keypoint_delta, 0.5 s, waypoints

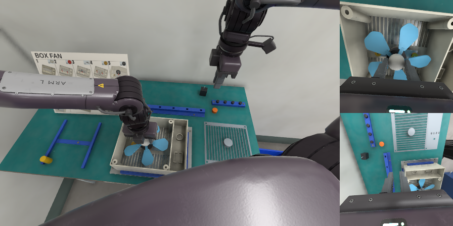R 159 357 346, -1 100 0, -10 0 -100, 15. L -101 552 219, 0 100 0, 100 0 -10, 41. Base. Camera 651, 0 85 53, 100 0 0

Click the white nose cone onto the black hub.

R499500500501500500501500500 L499511500487500502515500499 B500500500
